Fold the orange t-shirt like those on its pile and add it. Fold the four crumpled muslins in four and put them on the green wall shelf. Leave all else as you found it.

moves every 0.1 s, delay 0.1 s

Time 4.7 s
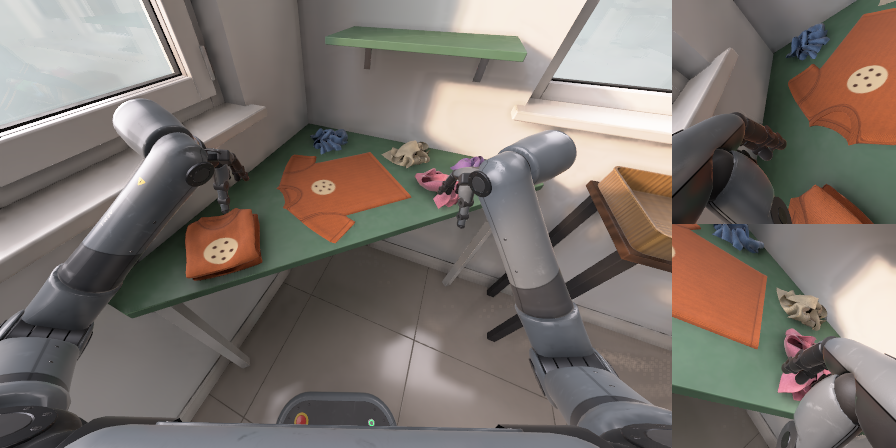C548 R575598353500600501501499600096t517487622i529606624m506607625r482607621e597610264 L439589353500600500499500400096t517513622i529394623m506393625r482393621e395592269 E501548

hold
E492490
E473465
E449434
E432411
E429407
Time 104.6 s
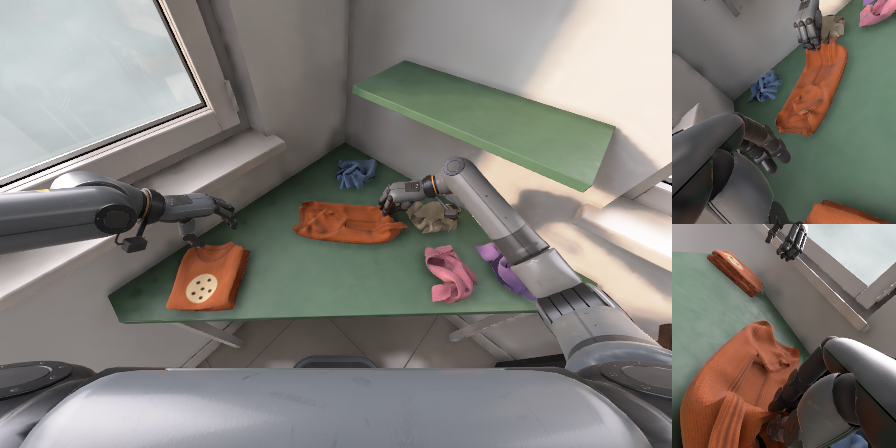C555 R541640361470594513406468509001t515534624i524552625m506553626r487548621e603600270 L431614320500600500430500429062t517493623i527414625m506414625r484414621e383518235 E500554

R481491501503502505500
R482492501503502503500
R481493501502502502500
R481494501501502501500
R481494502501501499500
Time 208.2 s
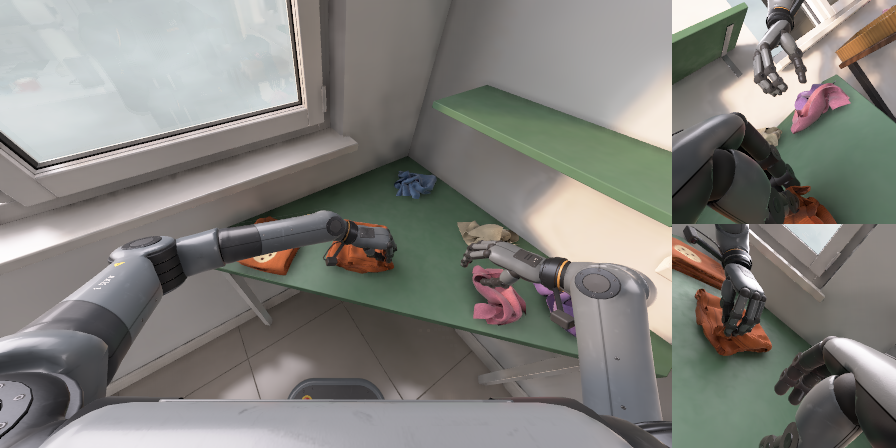C551 R590629316485597521445474579042t517518623i526576625m506576625r485576621e589615207 L538645334550587498413550502000t516464623i524450625m506452625r487453621e422592293 E500550

L489502502499503490500
L489504503499503490500
L489506502499503492500
L491506502499502493500
L493506502500502494500
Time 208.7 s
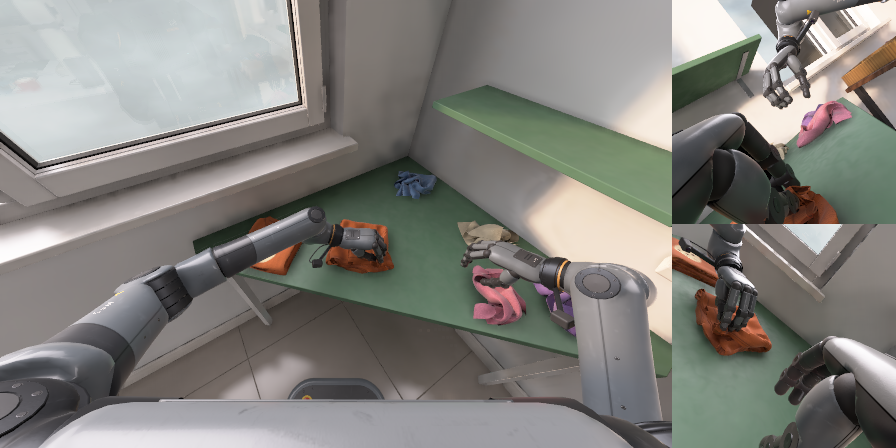C551 R591629316485597521445474579042t517518623i526576625m506576625r485576621e589615207 L533647335563578495423563506000t516464623i524450625m506452625r487453621e423602285 E500550

L495505501500501496500
L496503500499501497500
L498502500
L499501501500500500500
L500500500
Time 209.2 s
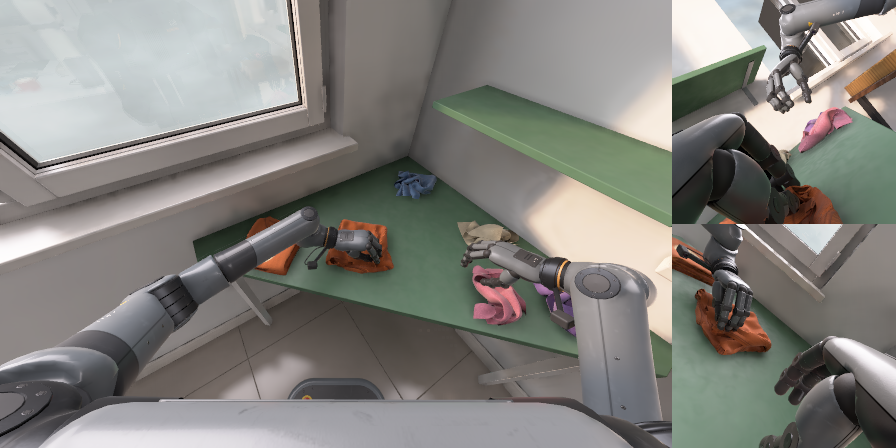C551 R590629316485597521445474579042t517518623i526576625m506576625r485576621e589615207 L531649336567574493426567506000t516464623i524450625m506452625r487453621e424604283 E500550

hold
Lt505473489m500509495r500499500
L499500501t504481493i499510496m500502497r500495500
L498499501500500501500t502496498i501495499m500490500r499489500e497496503
L497498501t501508500i501486500m500484500r499485501e495495503
L497498501501500501500t501511501i502484500m500485500r499490500
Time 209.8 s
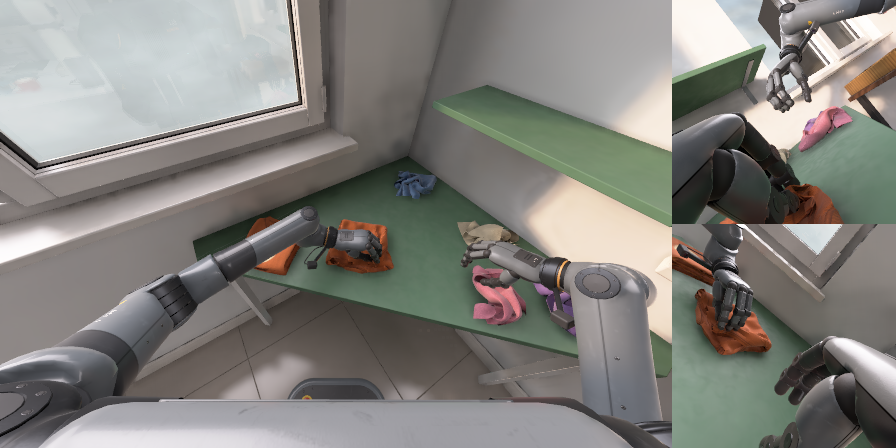C551 R590629316485597521445474579042t517518623i526576625m506576625r485576621e589615207 L530648336566575493425566507000t516463622i524447625m506447624r487446621e423603284 E500550

L497498500501500501500t501512502i501486500m500489500r499493499
L498498500t500505501i501494500m500495500r499494499
L497499501500500501500i500499500m500499500
L497499501
L498500500500500501500i500501500
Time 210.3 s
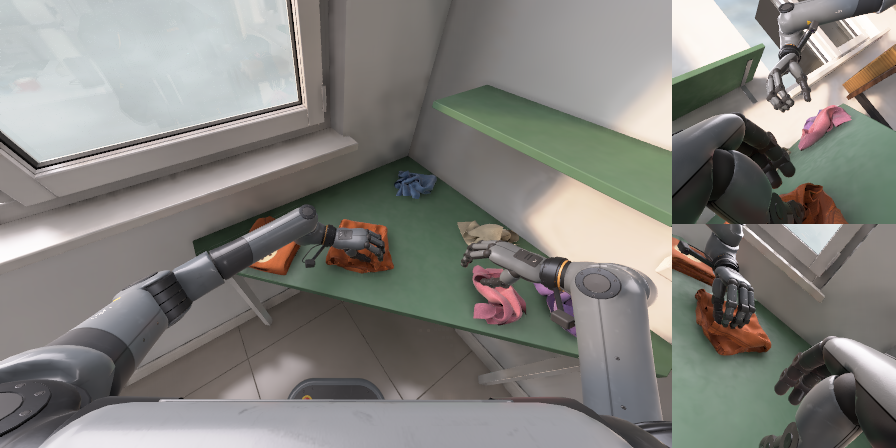C551 R590628316485597521445474579042t517518623i526576625m506576625r485576621e589615207 L529648336564576494424565507024t517473624i525432625m506433624r486434621e421602284 E500550

Li500501500
hold
hold
L497497501500500502500t500504500i500496500m500496500r500496500
L493495502501499504500
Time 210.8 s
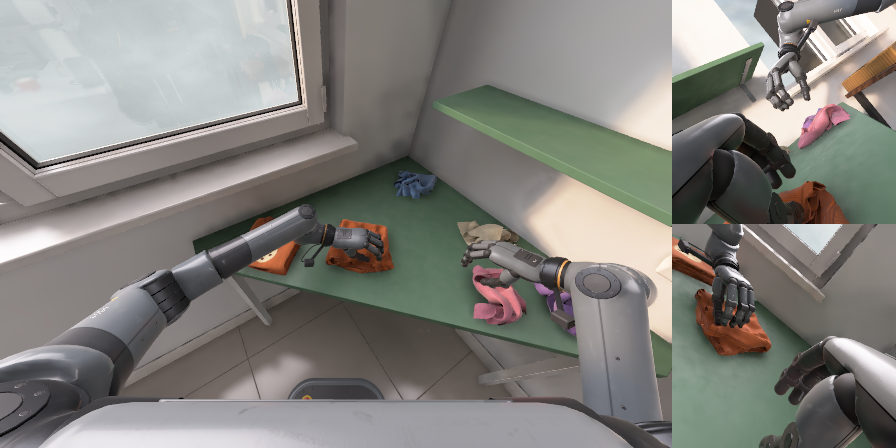C551 R590628316485597521445474579042t517518623i526576625m506576625r485576621e589615207 L528647336563577494423563507024t517474624i525433625m506433624r486432621e421601284 E500550

L489492503501499507500t500503500
L486490504501500509500
L485487505501499510500
L485487505501498511500
L486486503501496511500
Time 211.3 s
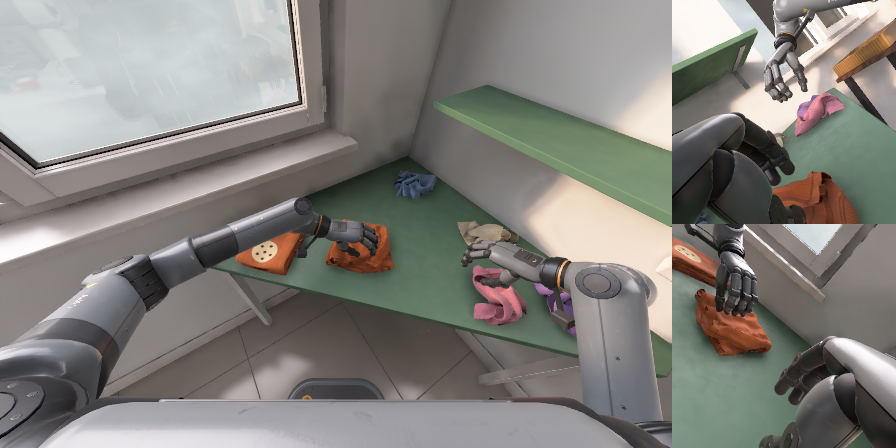C551 R590628316485597521445474579042t517518623i526576625m506576625r485576621e589615207 L521642338549587497413549506031t517477624i526429625m506430624r485429621e413591288 E500550

L488486503500494510500e484470508
L489487503500492509500
L489487502500490509500
L490488501500489509500
L490487502500488509500
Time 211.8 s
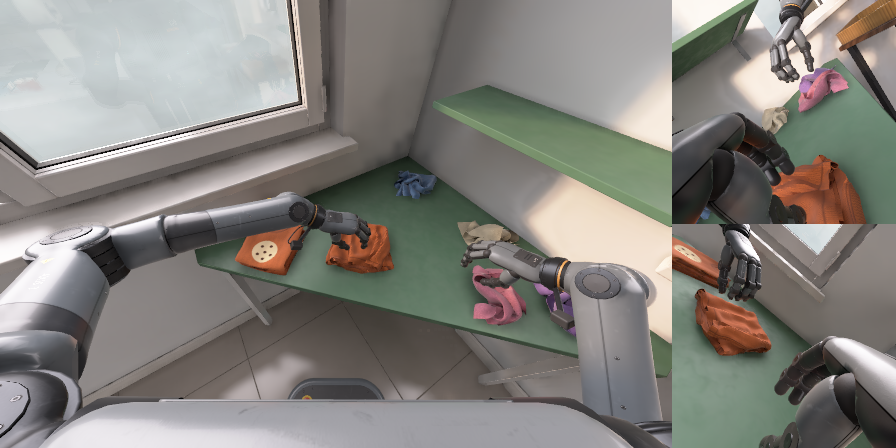C551 R590629316485597521445474579042t517518623i526576625m506576625r485576621e589615207 L514635340533594503406533492031t517477624i526429625m506430624r485429621e405574291 E500550

L490488501499488508500
L490488501498487507500
L489488502498487507500
L487489502498487507500e492493495
L485490503498488506500
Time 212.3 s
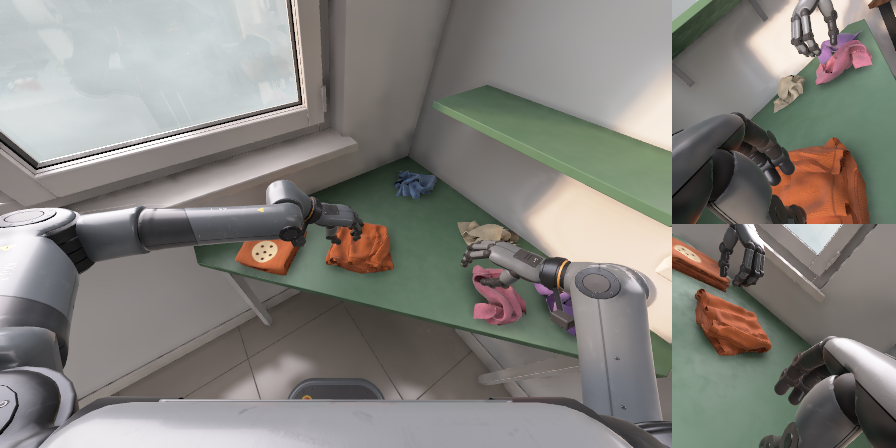C551 R591629316485597521445474579042t517518623i526576625m506576625r485576621e589615207 L508629341518598506407519469031t517477624i526429625m506430624r485429621e400567290 E500550

L483490504498488506500
L482490503498489506500
L480490503498489506500
L478491504497488505500
L477492504497488505500
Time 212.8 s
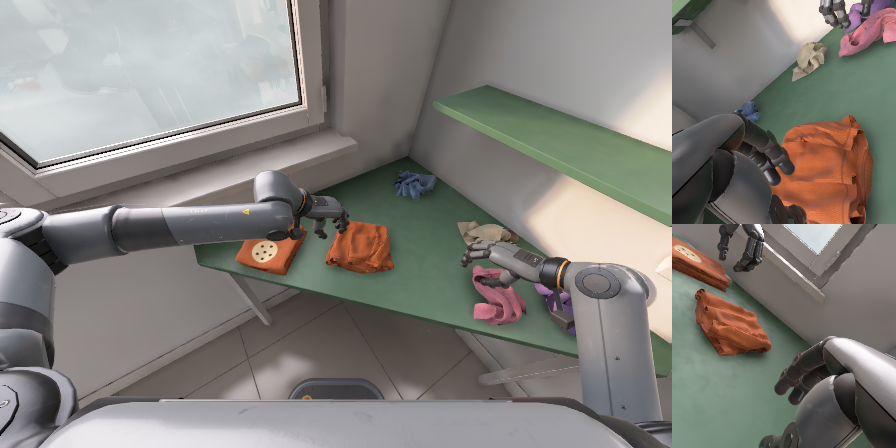C551 R590629316485597521445474579042t517518623i526576625m506576625r485576621e589615207 L497624342506600504414508449031t517477624i526429625m506430624r485429621e395563286 E500550

L478492504497490504500
L481493503497491503500
L485496502498493503500
L489497502499495502500
L495498501
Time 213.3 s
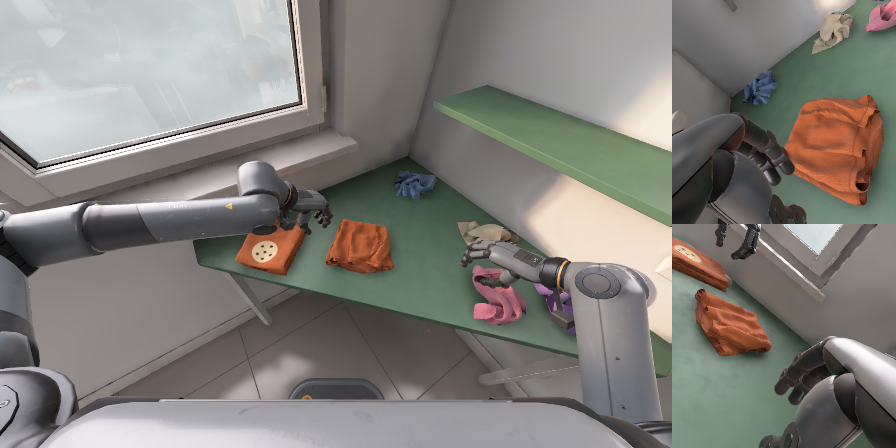C551 R591629316485597521445474579042t517518623i526576625m506576625r485576621e589615207 L487621344500600500423501436031t517477624i526429625m506430624r485429621e392560283 E500550

hold
hold
L505501499500502501500t500497500i500503500m500502500r500502500
L511501499500504501500t500496500i500502500m500501500r500504500
L518502499499507501500t501489498i500505499m500502500
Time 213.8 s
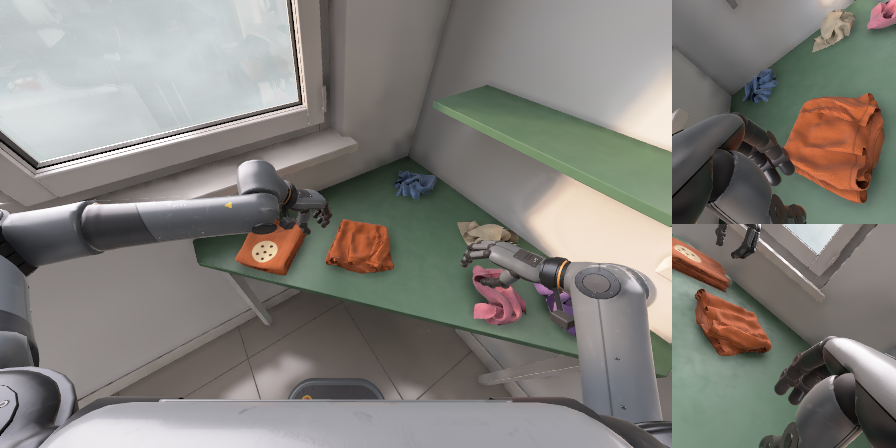C551 R591628316485597521445474579042t517518623i526576625m506576625r485576621e589615207 L489621344500600500422500438027t517475624i525431625m506431624r485431621e393560284 E500550

L524504499499509501500t500499500i500501500m500500501r500502500
L529505498499511501500t500494498i500504499m500502499
L532507497499512502500t500504501i500500501m500502500e523502521
L533507496500512502500t500503501
L533508496500512502500
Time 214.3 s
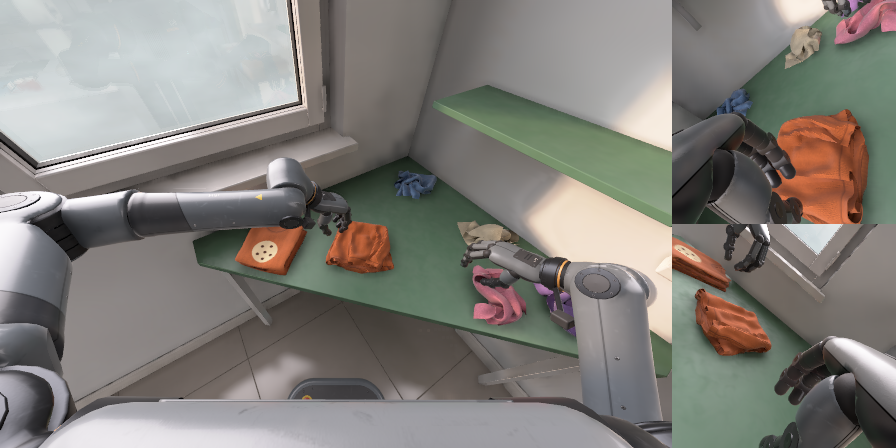C551 R590628316485597521445474579042t517518623i526576625m506576625r485576621e589615207 L504624342497600499411496455022t517472623i525434625m506433624r486433621e404562295 E500550

L532509495499511502500
L532509495499510502500
L533509494499510502500
L533510493500509503500
L535511493500508503500
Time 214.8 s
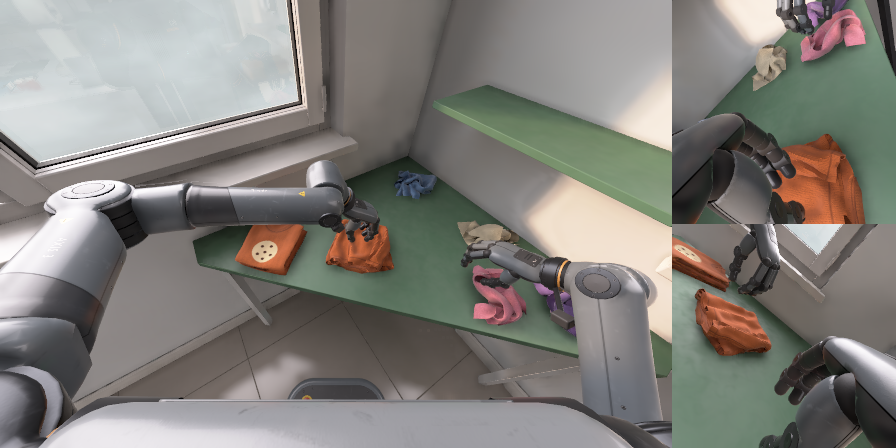C551 R590628316485597521445474579042t517518623i526576625m506576625r485576621e589615207 L522629340492600498404491473023t517473624i525433625m506433624r486433621e420566303 E500550

L538512492499509503500
L537513491499509504500e540502510
L537513491500508504500e541501508
L532515492501506504500
L526517494500505503500
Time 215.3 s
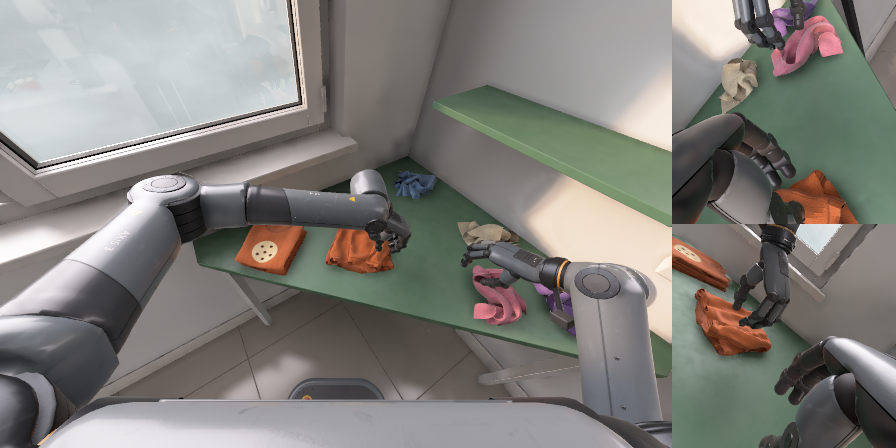C551 R590629316485597521445474579042t517518623i526576625m506576625r485576621e588615207 L541637335484599498402484488023t517473624i525433625m506433624r486433621e442568308 E500550

L517519496500504501500
L508521498
L502524500
L499524500500500500500
L497520500
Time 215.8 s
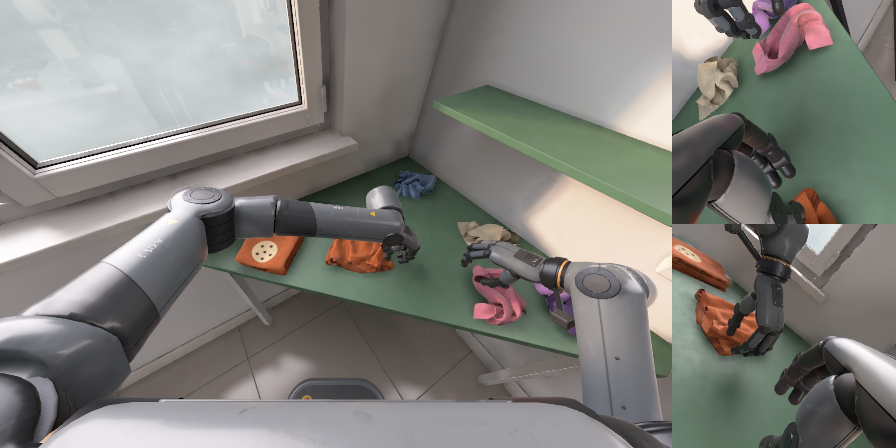C551 R591628316485597521445474579042t517518623i526576625m506576625r485576621e589615207 L546649334482598498402482492023t517473624i525433625m506433624r486433621e449574307 E500550

L497515500
L499508500
hold
hold
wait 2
L499501501
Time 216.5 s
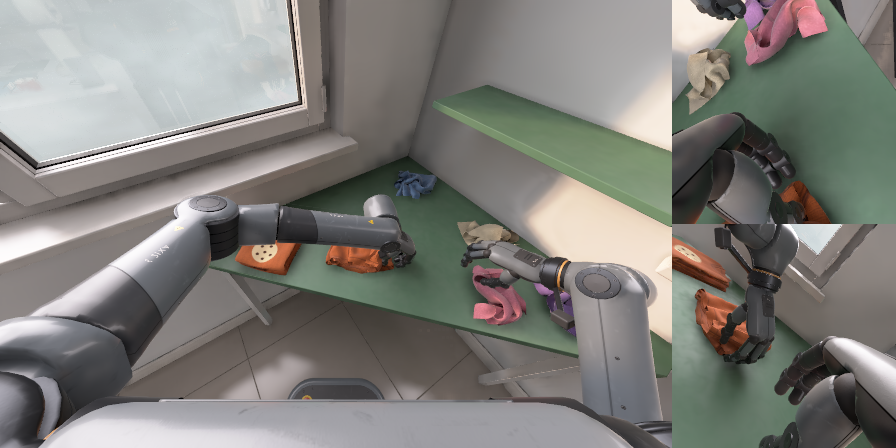C551 R590628316485597521445474579042t517518623i526576625m506576625r485576621e589615207 L545653334482598498402482491023t517473624i525433625m506433624r486433621e449576306 E500550

L499502501
L500502500
L500502499
L500502500501500500500
hold
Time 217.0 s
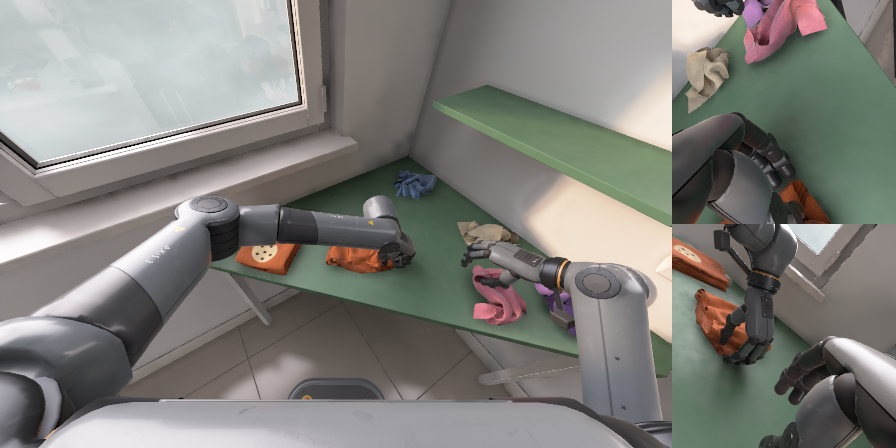C551 R590628316485597521445474579042t517518623i526576625m506576625r485576621e589615207 L545654335483598499402483491023t517473624i525434625m506433624r486433621e449577306 E500550

hold
Lt500496500i500504500m500503500r500502500
Lt500494500i499506500m500505500r500505500
L499501500i499507500m500505500
L500501500499501500500t500495500i499507500m500505500r500505500
L500501500t500495500i499507500m500505500r500505500
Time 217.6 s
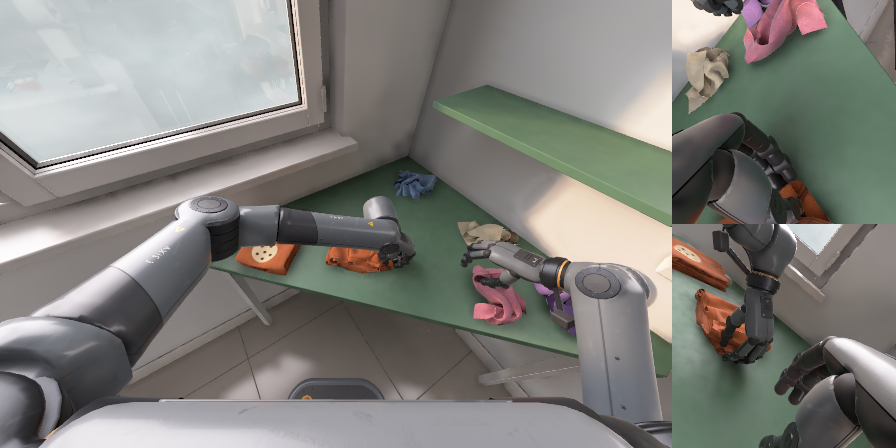C551 R590628316485597521445474579042t517518623i526576625m506576625r485576621e589615207 L545654335483598499402483491013t517468624i525440625m506438625r486437621e450577306 E500550

L500501500t500495500i499507499m500505500r500505500
Lt500495500i499508499m500505500r500505500
L500501500t500494500i499507499m500505500r500505500
Lt500493500m500505500r500505500
Lt500492499m500506500r500505500
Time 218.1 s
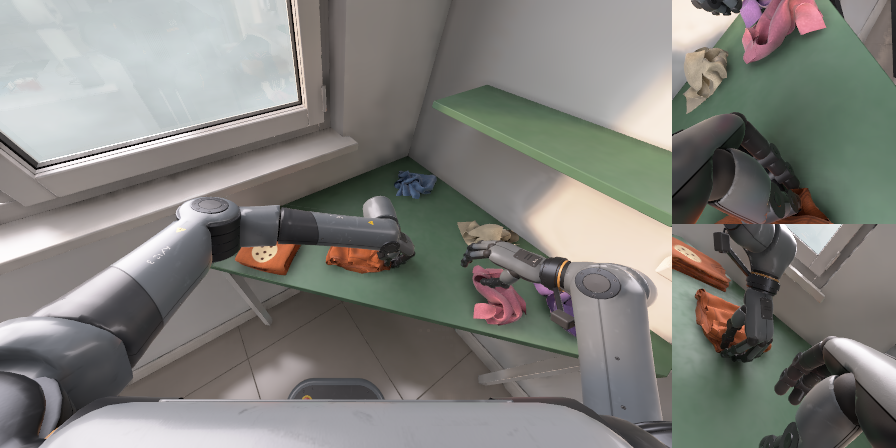C551 R590628316485597521445474579042t517518623i526576625m506576625r485576621e589615207 L545655335483598498402483492001t517464625i524448625m506445625r487445621e450577306 E500550

Lt500496498i500503499m500506499r500505500
Lt500492498i500504499m500502499r501506500
Lt502481494i499510496m500504497
Lt503470489i499515494m500507496
Lt505464484i498520491m500510495
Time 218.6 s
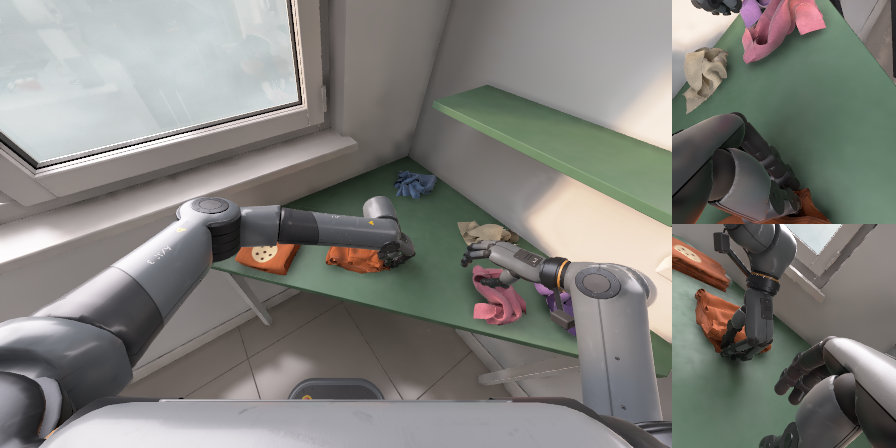C551 R590628316485597521445474579042t517518623i526576625m506576625r485576621e589615207 L545655335483598498402482492000t516463625i524448625m506447625r487452621e450577306 E500550

hold
Lm500509495
L499499499500500498500
L498498499500500495500
L497496499501500491500
L496494499501500489500
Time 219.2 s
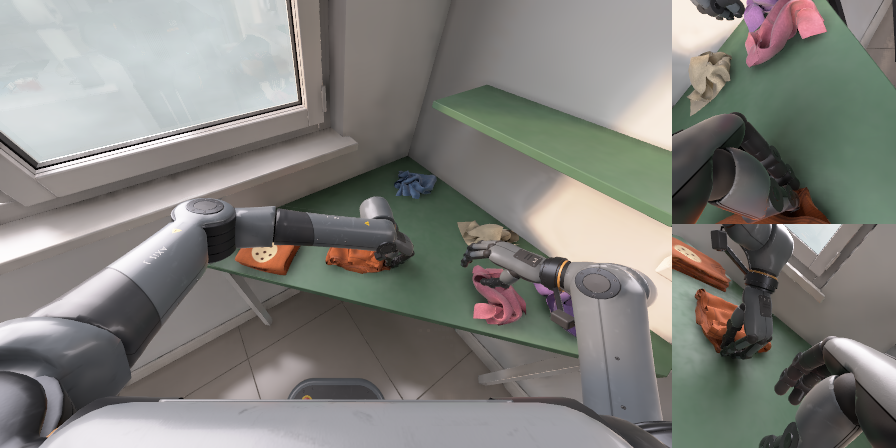C551 R590628316485597521445474579042t517518623i526576625m506576625r485576621e588615207 L545654334490599499401489492000t516462625i524448625m506448625r487453621e445578306 E500550

L495493499501500488500e477503497
L496494500501500488500
L497496500500500491500
L498497500500499494500
L499498499500499496500
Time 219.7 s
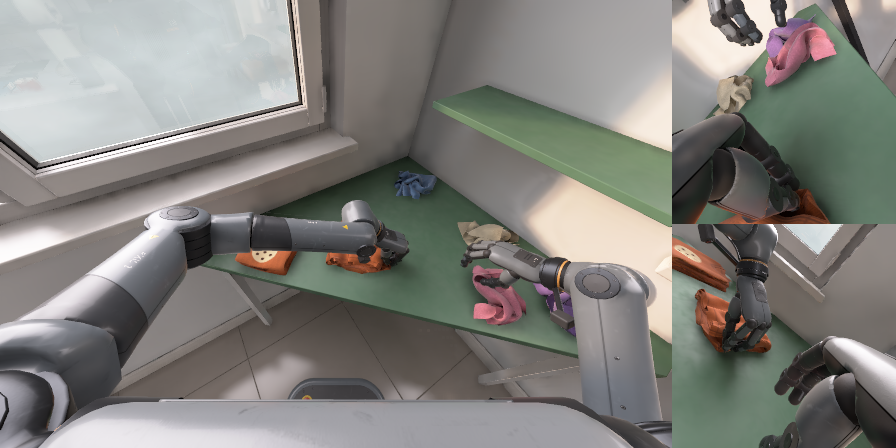C551 R591629316485597521445474579042t517518623i526576625m506576625r485576621e589615207 L544651334507600501401507491000t516461625i524448625m506448625r487453621e436580303 E500550

hold
hold
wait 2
L499498500500501499500
L498497500500501497500
L497495500500500494500
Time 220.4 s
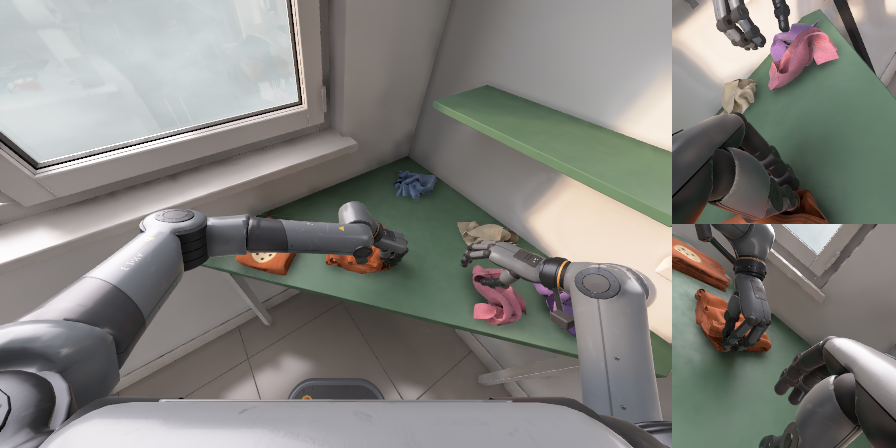C551 R590629316485597521445474579042t517518623i526576625m506576625r485576621e588615207 L543650334510599501401510492000t516461625i524448625m506448625r487453621e434581303 E500550

L495494500501500491500
L493494501501500489500
L491495501501501489500
L490498501500501488500
L490500501500500488500
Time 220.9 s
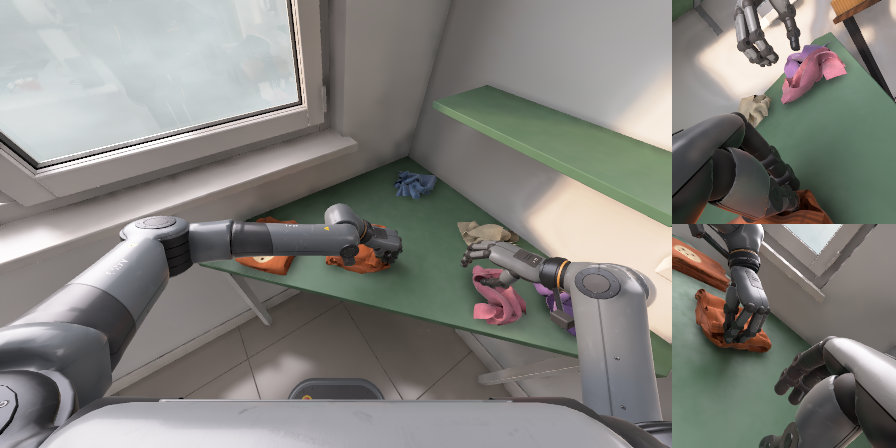C551 R591629316485597521445474579042t517518623i526576625m506576625r485576621e589615207 L541647335528596503404528493000t516461625i524448625m506448625r487453621e425583299 E500550

L488502501500500488500
L486503501500500488500
L486504501500500490500
L487506501501500491500
L490506501501500493500
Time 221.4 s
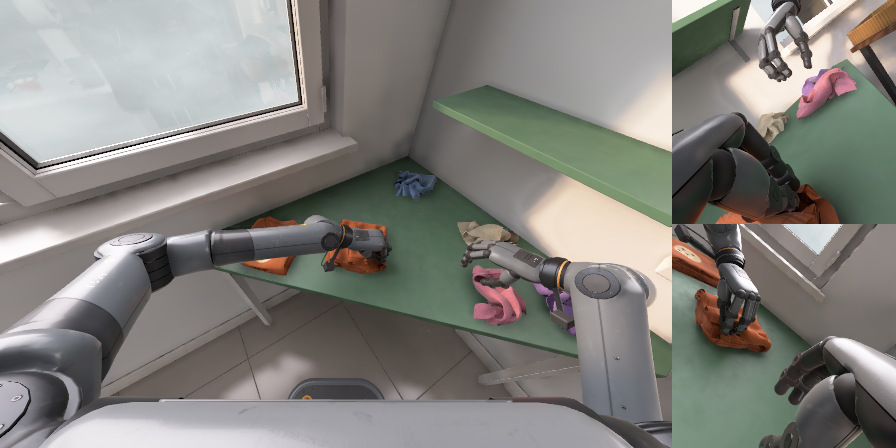C551 R591629316485597521445474579042t517518623i526576625m506576625r485576621e589615207 L534648335547588504412547493000t515461625i524448625m506448625r487453621e417590291 E500550

L493506501500501495500
L497503500t506467485
Le500500500
hold
hold
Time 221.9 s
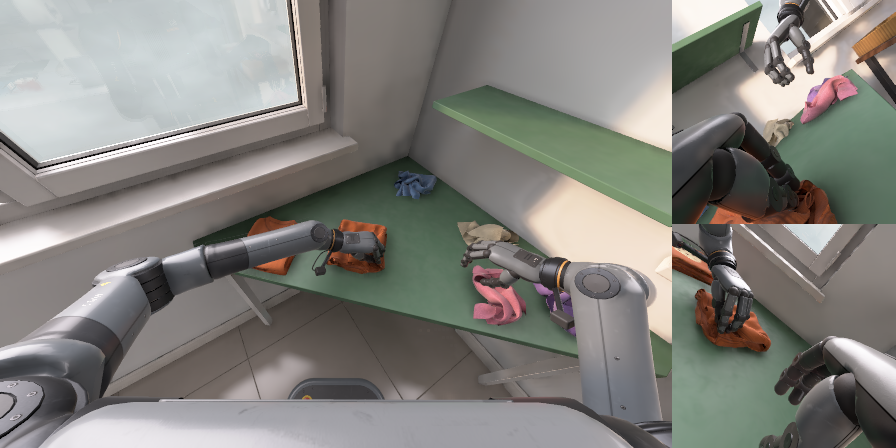C551 R590629316485597521445474579042t517518623i526576625m506576625r485576621e589615207 L532650336553585504415553494000t515461625i524448625m506448625r487453621e417594288 E500550

L500501500
L500503500
L500504500500499501500
L500505500
L499505500500500501500
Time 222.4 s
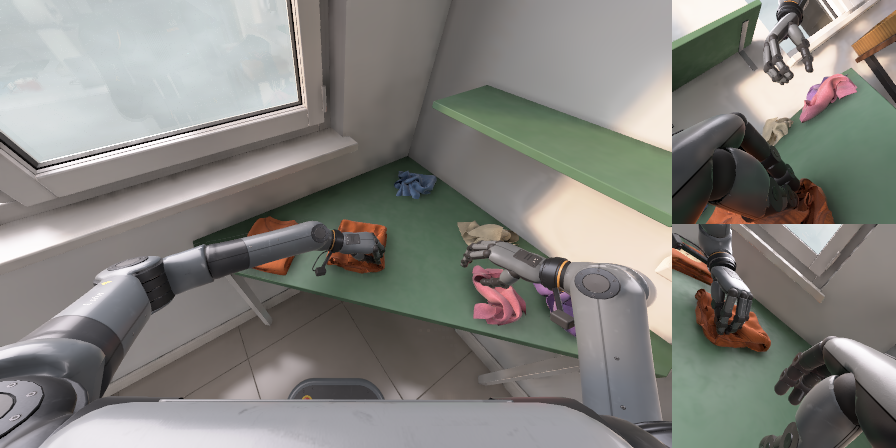C551 R590629316485597521445474579042t517518623i526576625m506576625r485576621e589615207 L532651336552585504415552493000t515461625i524448625m506448625r487453621e417594288 E500550

L499506500500500502500
L499506500
L500500500500500500500
hold
hold
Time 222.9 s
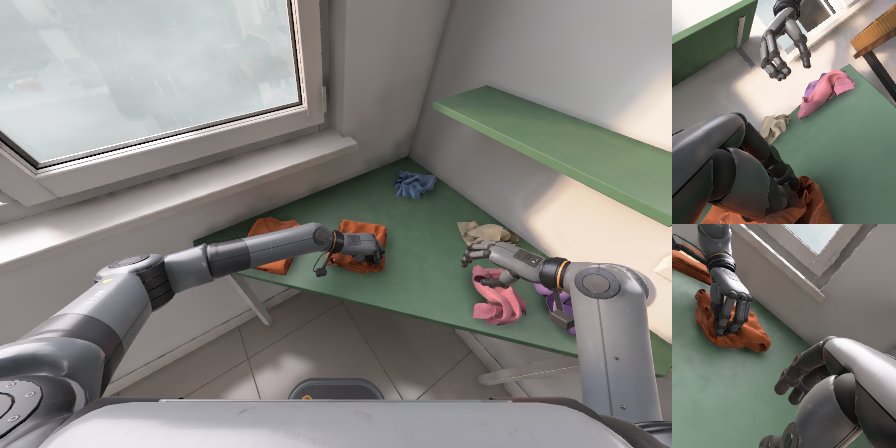C551 R590629316485597521445474579042t517518623i526576625m506576625r485576621e589615207 L532652336551586505414551493000t515460624i524448625m506448625r487453621e417594289 E500550

hold
hold
hold
L499499500t506469485i498519491r500499500
L499498500499500501500t504479491i499511495m500503497r500495500
L500497500499499502500t503497497i500498499m500495499r499490500
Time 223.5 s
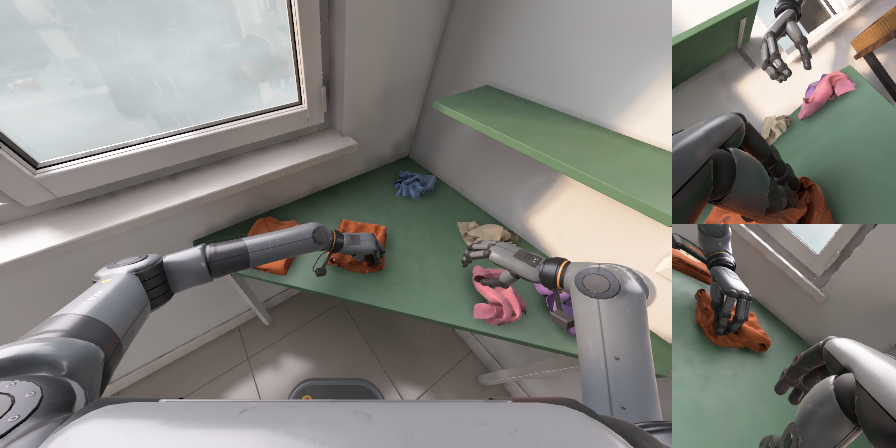C551 R590629316485597521445474579042t517518623i526576625m506576625r485576621e589615207 L531651336550586504414551493000t515460624i524447626m506447625r487452621e417593289 E500550

L500496501t502509499i501490500m500490500r499487501
L499496501500500501500t502511500i501487501m500490501r499492500
L499496500500500501500t502512501i501490499m500493501r499492500
Lt500506501i500497499
Lt500501500i500501499r500497500
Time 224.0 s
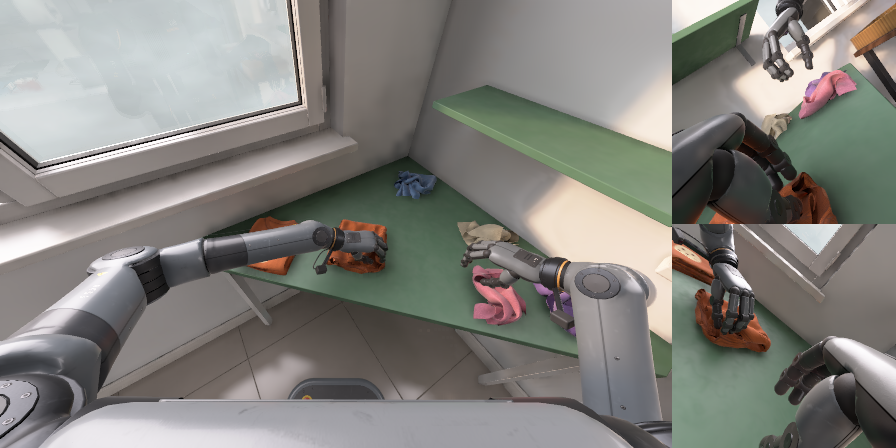C551 R590629316485597521445474579042t517518623i526576625m506576625r485576621e589615207 L531650336548587504413549492018t517470624i525435625m506436625r486437621e416590290 E500550

hold
Lm500501500
L501499500500500501500
L501495500500499502500
L500490501500498504500
L500485502500496506500
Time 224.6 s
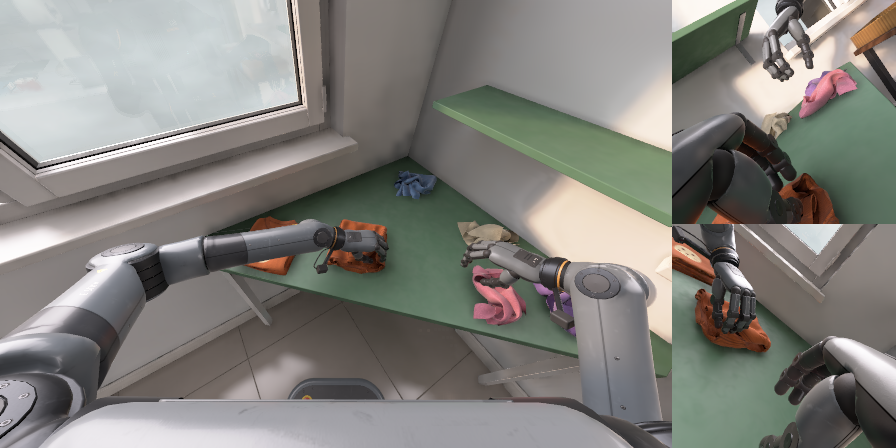C551 R590629316485597521445474579042t517518623i526576625m506576625r485576621e589615207 L531648336546588504412547491017t517470623i525436625m506437625r486436621e415586293 E500550

L500481502500495506500e497467515
L500479500499493506500e495488503
L499480501498491506500
L494481505499490506500
L490482508499490505500
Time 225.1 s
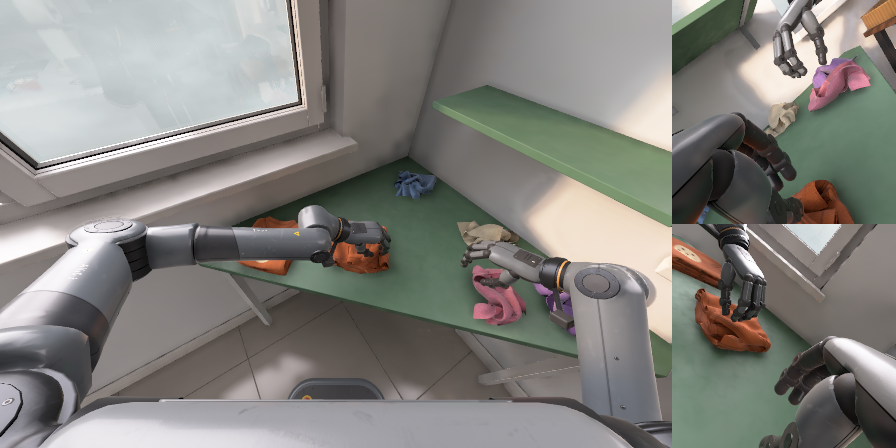C551 R590629316485597521445474579042t517518623i526576625m506576625r485576621e588615207 L531638337535593507409536479016t517470623i525436625m506437625r486436621e413582294 E500550

L486484509499489505500
L483485510499488504500
L479487511499487503500
L477489513499487503500
L477492512499488502500
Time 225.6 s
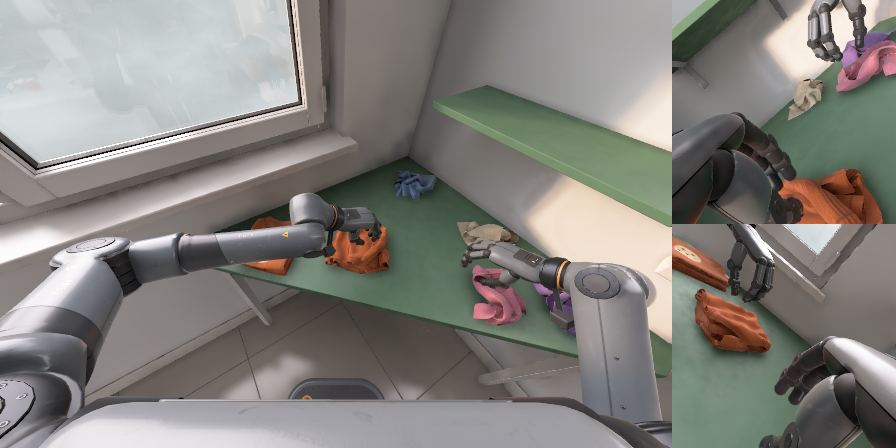C551 R590629316485597521445474579042t517518623i526576625m506576625r485576621e588615207 L521630342525596512413528459016t517470623i525436625m506437625r486436621e407584288 E500550

L478496511499489502500
L482498509500492501500
L487499507500494500500
L493500503500497500500
L498500501
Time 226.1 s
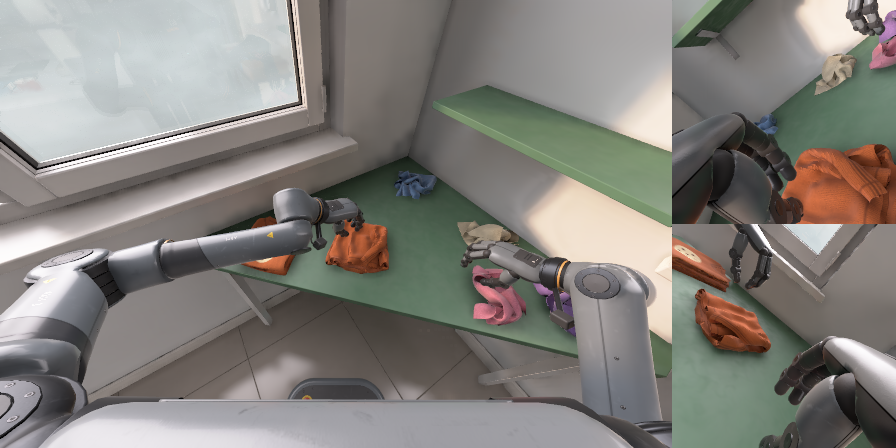C551 R591629316485597521445474579042t517518623i526576625m506576625r485576621e589615207 L511629347521597514420526445016t517470623i525436625m506437625r486436621e403585284 E500550

hold
hold
B499500500
B490500500
B476500500
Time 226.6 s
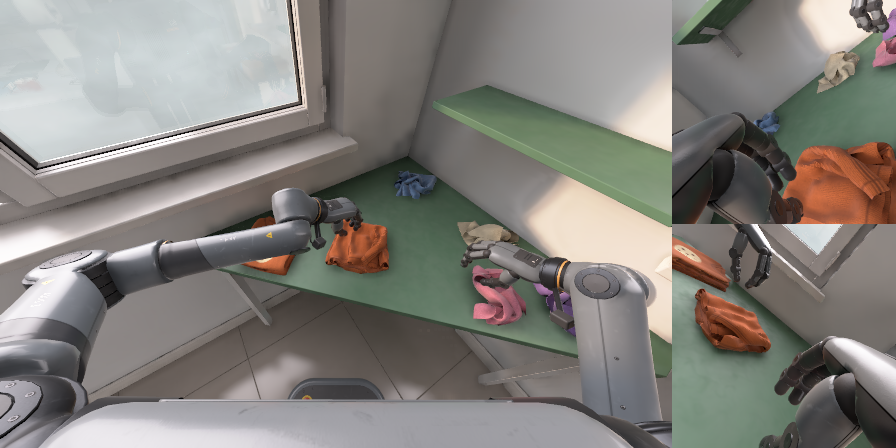C551 R590629315485597521445474579042t517518623i526576625m506576625r485576621e589615206 L511629347521597514420526445016t517470623i525436625m506437625r486436621e403585283 E500550

B464500498
B460500496
B467500496
B483500497
hold
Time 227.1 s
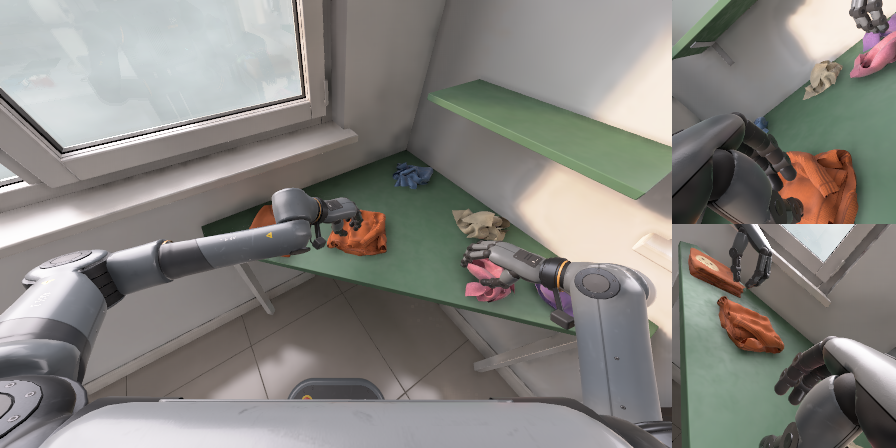C550 R590628317485596522445473579042t517518623i526576625m506576625r485576621e588616209 L511628348521597515420526445016t517470623i525436625m506437625r486436621e403586287 E500550

hold
hold
hold
hold
hold
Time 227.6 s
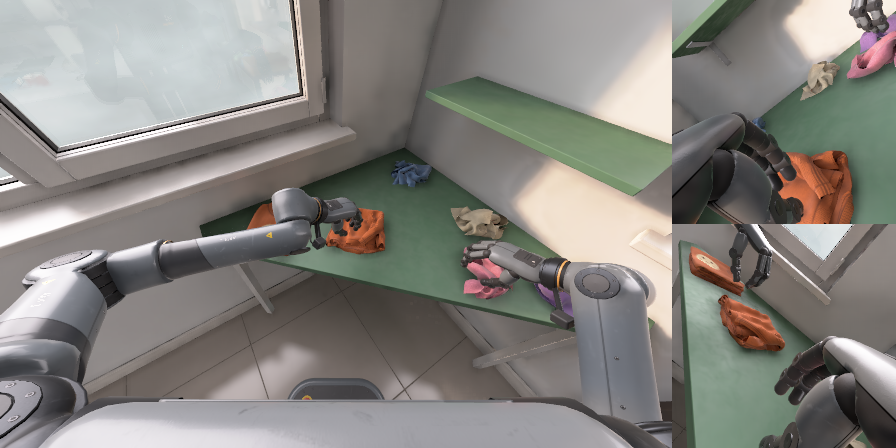C550 R590629316485597521445474579042t517518623i526576625m506576625r485576621e589615208 L511628348521597515420526445016t517470623i525436625m506437625r486436621e403585285 E500550

hold
hold
hold
R494499503500501500500t500502500i500498500m500498500r500498500 L499499500500499500500t500502500i500499500m500498500r500498500
R488500508500503500500t500503500m500499500 L498500502t500507500i501493500m500492500r499493500
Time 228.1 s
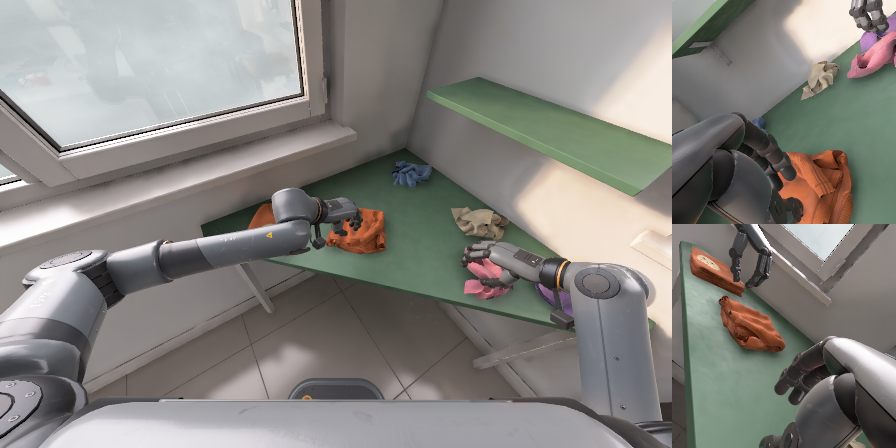C551 R590629316485597521445474579042t517518623i526575625m506576625r485576621e588616208 L511628348521597515420526445017t517470623i525436625m506437625r486436621e403585285 E500550

R481500514499505500500t500509499i500495499m500498499 L497501505499498501500t500510500i501491500m500490500r499491500
R475500518498507499500t500501500i500499500m500499500 L496501506499497501500r499492500
R471501521498508499500t500506499i500496499m500497499 L495500507499496501500
R468500524499509499500t500497501i500501501m500499501 L495501508498496502500
R468500525498509499500e487512524 L496502510498495502500
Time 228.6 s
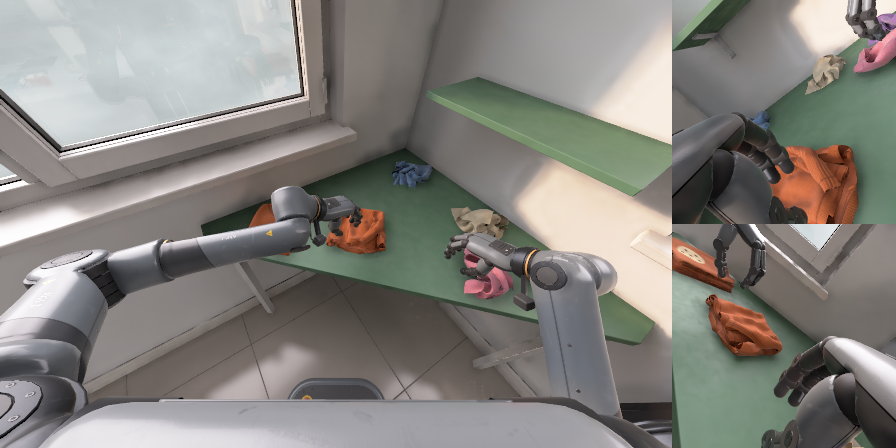C551 R578629325488597520454477586032t517524623i526571624m506573624r485574621e585619214 L509629350519597514423523440036t517480623i526427625m506427625r485426621e404585285 E500550

R469501525498508499500e486511526 L497503510498495502500
R470502525498508500500i500501500e486510527 L497503511498496502500
R472502525498508500500e487508528 L498503511498496502500
R473502524497507499500e486507529 L499504512498495502500
R474503524497507499500 L499504512498495502500
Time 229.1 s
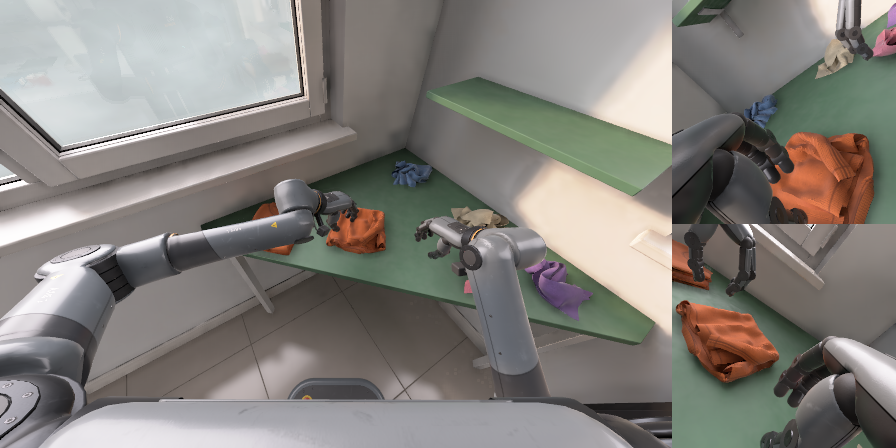C551 R561630338492598516467482593036t517521624i526573625m506573625r485574621e578624229 L507630356514598511428518433036t517480623i526427625m506427625r485426621e407585288 E500550

R475504524497507500500 L499505513497496502500
R476503524497506500500 L500506513497496502500
R477503524497506499500e499498529 L501506513498495502500
R479505523497506500500e503497528 L501507513498495502500
R481506523497506500500e496497527 L502507513497496502500
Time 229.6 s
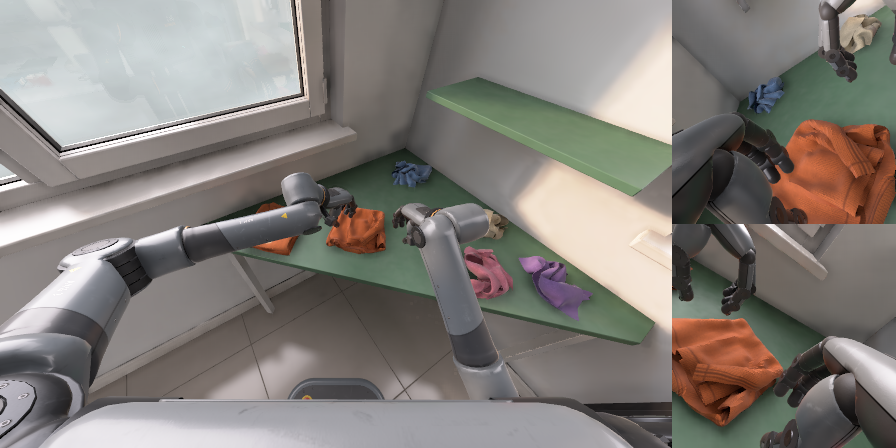C551 R548632351495599511479489597036t517521624i526573625m506573625r485574621e574625245 L507634363510599507433512426036t517480623i526427625m506427625r485426621e413586292 E500550

R481508523496505500500e497496527 L503508513497496502500
R482514523496505500500e502494525 L502513515497495502500
R484521522496505500500e497495521 L503519516496495502500
R487524520496504501500e491497516 L504521515497496502500
R489523517497503501500e491497513 L504520513497497501500
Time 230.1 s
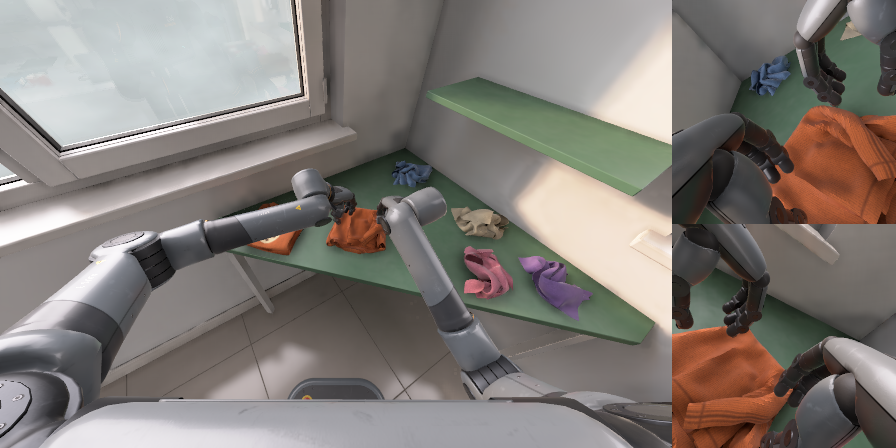C551 R538639363496600503488496599036t517521624i526573625m506573625r485574621e571622258 L508641371506600500440504420036t517480623i526427625m506427625r485426621e422587296 E500550

R491518512498502501500e496497510 L503516511498497501500
R494513508499502500500e501497508 L502510508499498501500
R498507504 L501505503
R500502501500500500500
hold
